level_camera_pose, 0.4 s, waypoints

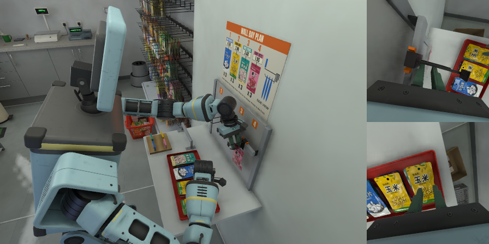R 74 801 496, 0 100 0, 18 0 -98, 25. L 246 639 673, 29 94 -20, -92 21 -32, 17. Base. Camera 1674, 0 59 80, 100 0 0
R518700374500600500518500402025 L561660418529594480408521468017 B500500500

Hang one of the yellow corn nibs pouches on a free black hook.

L559652420529594480408521468018
